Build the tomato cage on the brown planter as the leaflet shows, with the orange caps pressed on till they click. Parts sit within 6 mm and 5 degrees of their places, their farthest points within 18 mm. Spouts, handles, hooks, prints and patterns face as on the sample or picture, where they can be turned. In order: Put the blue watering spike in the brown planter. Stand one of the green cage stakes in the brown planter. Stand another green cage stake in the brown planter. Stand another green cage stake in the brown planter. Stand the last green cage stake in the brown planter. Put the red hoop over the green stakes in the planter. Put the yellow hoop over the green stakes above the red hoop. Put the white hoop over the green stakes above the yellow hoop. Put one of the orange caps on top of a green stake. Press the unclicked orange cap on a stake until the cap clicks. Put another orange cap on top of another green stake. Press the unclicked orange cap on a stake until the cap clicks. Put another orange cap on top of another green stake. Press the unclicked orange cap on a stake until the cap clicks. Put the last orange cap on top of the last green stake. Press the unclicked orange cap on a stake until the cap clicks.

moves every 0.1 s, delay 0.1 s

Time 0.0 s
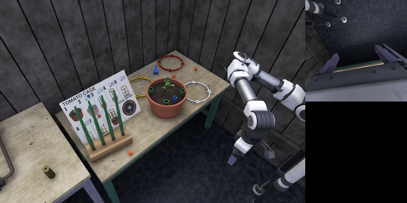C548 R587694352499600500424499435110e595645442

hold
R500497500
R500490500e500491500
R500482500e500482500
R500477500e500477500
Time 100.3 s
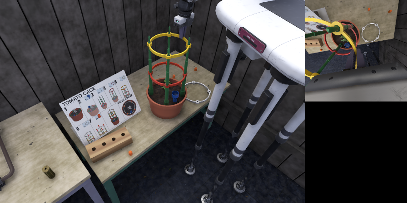C548 R538657514499600502573500568006e610616566

R502539500499501501500
R501531500
R500522500
R500516499
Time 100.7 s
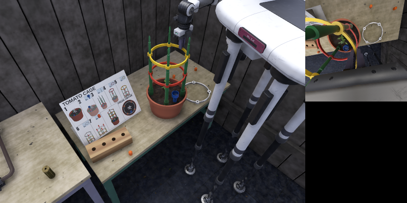C548 R539673514499600501574501567006e612622569

R500513500
R500508500
hold
hold
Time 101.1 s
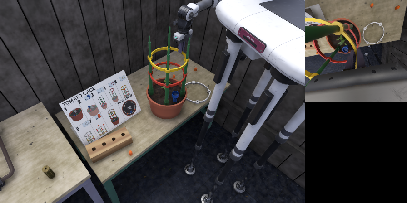C548 R539678514498600500574501568006e611623570

R500501500501500499520
R500500500
hold
hold
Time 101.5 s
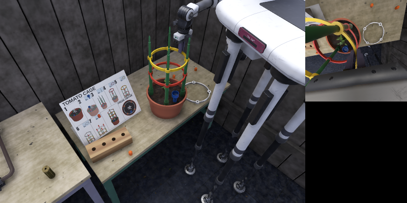C548 R539678514499600501574500568013e611623569

R500499501
Re499503501
hold
hold
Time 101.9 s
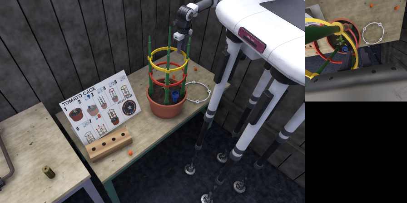C548 R539678514499600501574500568026e611623570

R500491500
R501482500
R505478504
R511481510
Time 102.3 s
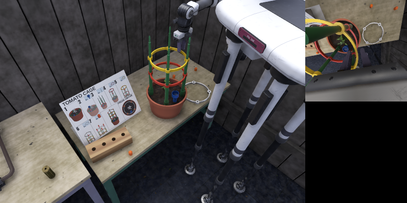C548 R539675514499600501574500567026e611622569

R523488521
R533493529
R533492526500498500500
R525487516500495500500
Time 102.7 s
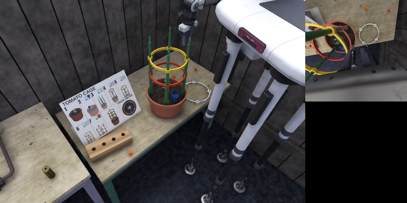C548 R548669522499600501574500567026e625625569

R511478500500491500500
R499469486500488499500e484488500
R489461474501485499500e466477499
R484457467500484500500e458471495
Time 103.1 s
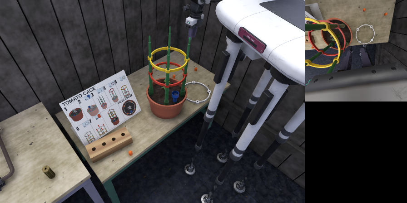C548 R554660523498600501565501576026e629625568

R482455463500483500500e456468491
R482455464500483500500e456469488
R483459467500484500500
R486465471500486500500
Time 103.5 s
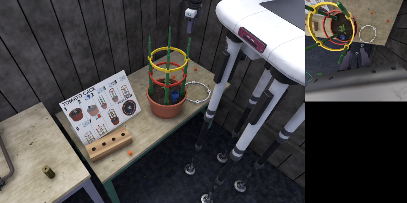C548 R547641509498600501545500589026e612612565

R490474478499490500500
R493483486499494500500
R496492494500497500500
hold
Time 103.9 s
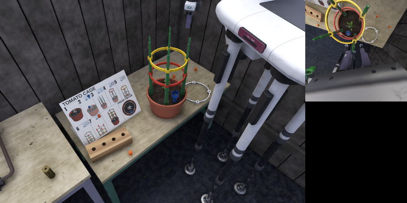C548 R542629499498600500531500595026e601605559

R500500500
hold
B499500499
B493499494
B482499484
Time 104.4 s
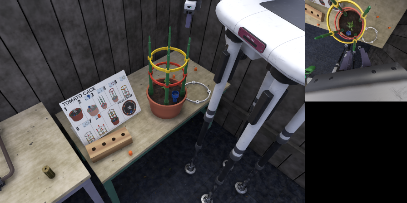C548 R542628499498600501530500595026e601604559

B469498472
R502499497500500500500 B457498462
R501499498 B447498453
B440498446
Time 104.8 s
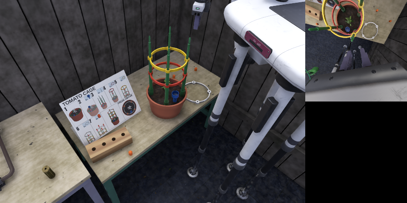C548 R554628493498600500539500592026e615604550

B436498442
B434499441
B436499442
B440499445
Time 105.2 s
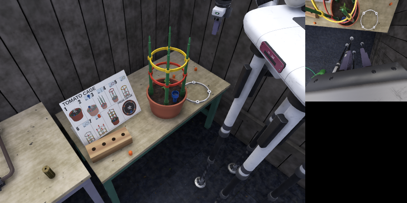C548 R575628479498600501554500584026e644604526

B446498451
B455498459
B466498469
B479499480
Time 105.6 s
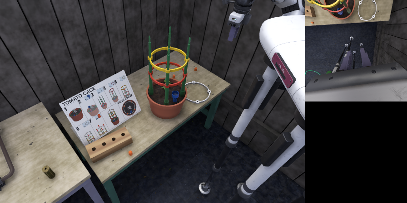C548 R591628466498600501565500576026e666604501

hold
hold
hold
hold
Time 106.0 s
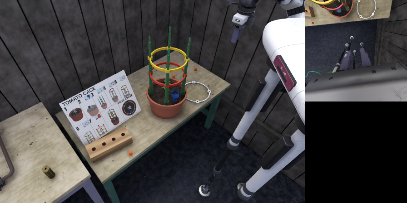C548 R593628464499600501567500575026e671604495

hold
hold
hold
R500510504500503500500
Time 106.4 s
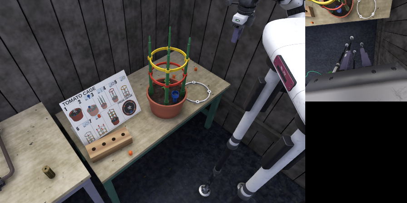C548 R593628464499600501567500575026e671604495

R499521507500507500500
R498535512500511500500
R497546516500515500500e511516507
R497554520500518500500e507529516
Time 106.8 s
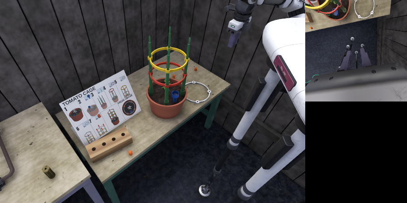C548 R592639468499600501575500566026e674606496

R497558521500519500500e506530515
R497560521500520500500e509523509
R497559520500520500500e509517505
R498559520500520500500e507515505
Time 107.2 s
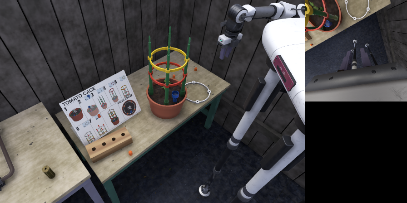C548 R591664477500600501590500543026e677617501

R498560521500520500500e505515505
R499560521500519501500e504517505
R500559521501519501500e502519506
R501559521501520500500e501521508
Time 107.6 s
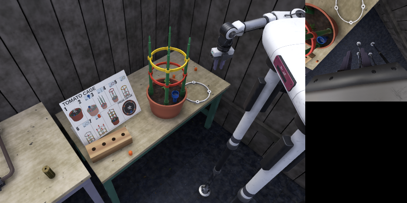C548 R591690485500600500599500516026e679624503

R502559520500520500500
R503560520500520500500
R504559520500520500500
R505559520501520500500
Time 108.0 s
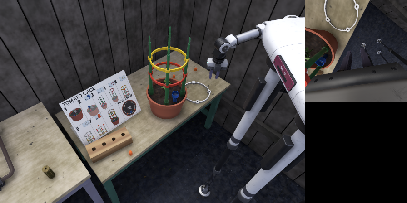C548 R592716494501600500599499486026e679634507

R506559521501520501500e502535505
R507560520500519501500
R508560520500519500500
R508559520500520500500
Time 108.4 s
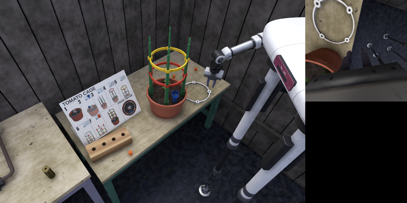C548 R595741502500600500591500459026e679648509

R508558519500520500500
R508555518501518500500
R507548515501515500500
R505535511500512500500
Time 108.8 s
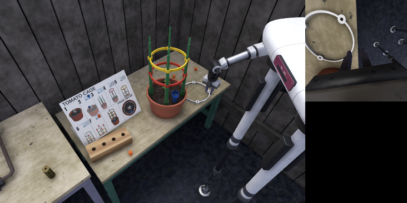C548 R599765510500600500577500436026e679664509

R503523508500508500500
R501511504
R500503501
hold
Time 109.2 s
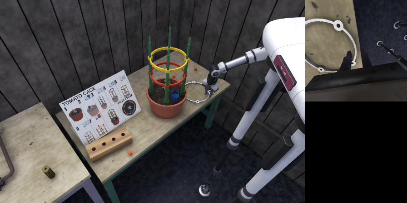C548 R600774513500600500570500429026e678671508

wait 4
R500500501
hold
hold
hold
R501506502
R501513505501499500500
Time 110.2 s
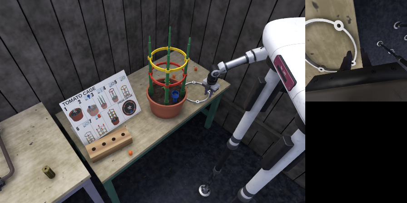C548 R600774513500600500570500429026e678671508

R501520506
R501522504501499500473
R501519502
R501513501
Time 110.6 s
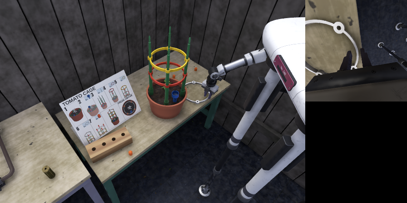C548 R600781515500600501571500430026e677675508

R501507501
hold
hold
R500492500
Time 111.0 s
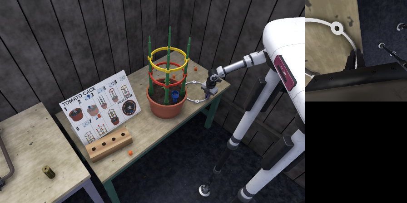C548 R600784515500600501571501430007e676677507

R500480500
R500463503500498500500
R500450506500495500500
R500443510499491500500
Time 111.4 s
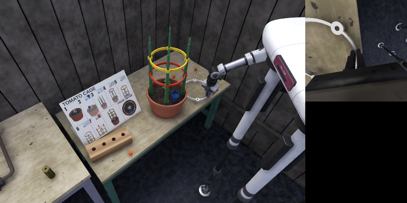C548 R600776515500600501572501431007e678672508

R499440514499488500500
R499438517500487500500
R499438516500487500500
R499439516500487500500
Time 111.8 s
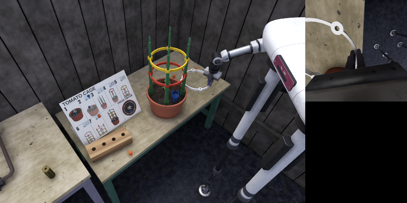C548 R600751521500600501582500443006e682656508

R499439516499487500500
R499439517499487500500
R499439517500488501500
R499439516500488501500
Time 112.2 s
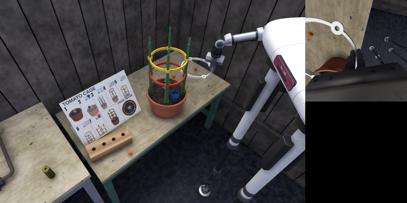C548 R600725528500600500591500459006e684642506

R500439516500487500500
R499439516500487500500
R499439516500487500500
R499439517500487500500
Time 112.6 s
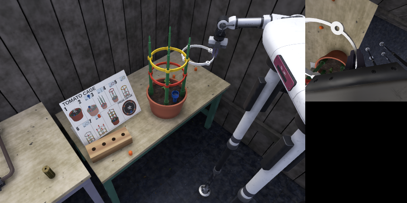C548 R599699535500600501597500477006e684630504

R499439517500487500500
R498440516500487500500
R496440514500486500500
R490440511500485500500
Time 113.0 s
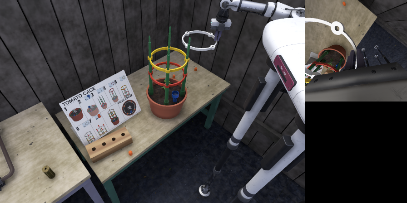C548 R599673542500600500600500495006e680621502

R484440506500484500500
R474446498500483500500
R466453491500483500500
R457463482501483501500
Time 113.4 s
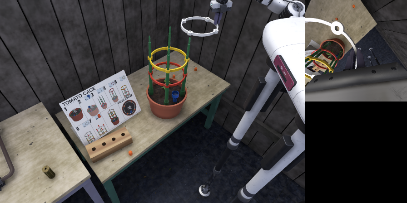C548 R592648545500600500598500519006e668613502

R451473475501483501500
R448483470501484500500
R447490468500486500500
R447495467500487501500
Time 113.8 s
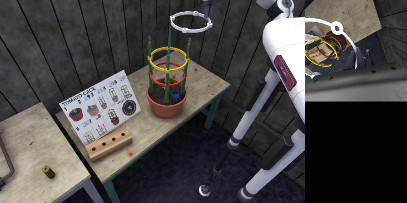C548 R572635535500600501591500542006e650608501

R448497466500488501500
R452498468501488500500
R457498472501489500500
R468498479500492501500
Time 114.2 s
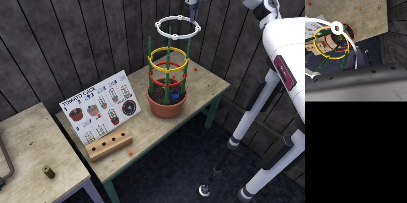C548 R550633521500600501581499558006e632607498

R480499487500496501500
R491499494500498501500
hold
hold
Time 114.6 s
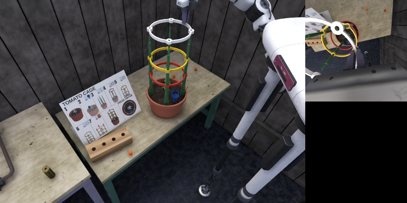C548 R540633514499600502576499565006e623607496

R500500500
hold
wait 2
R499508501500499500500
R498515501501498499500
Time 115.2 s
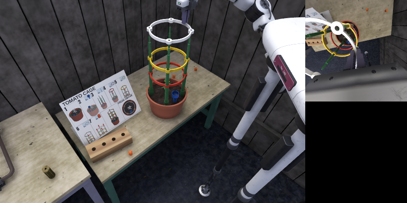C548 R540633514499600502576500565006e623607496

R498517501
R499514500
R500512500
R500511500
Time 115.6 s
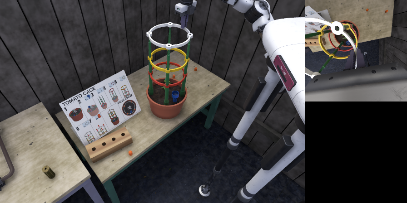C548 R540640515500600503575498566006e624610498

R501512500
R502512500500499500500
R502512500
R502512500
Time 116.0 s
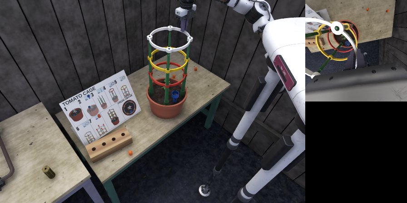C548 R540645515500600503574498567006e626611499

R501513500
R500512500
R500507500
hold
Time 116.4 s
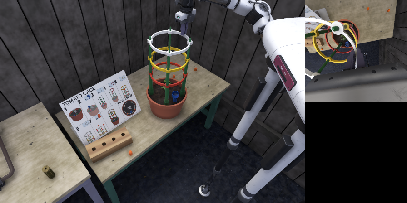C548 R540649515500600503574498567007e627613501

R500502500
hold
R500502500500500500520
R500501500
hold
R500500500
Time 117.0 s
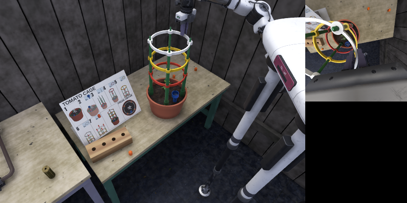C548 R541650514500600502574499567019e628614501

R500499500
hold
hold
hold
R500490500
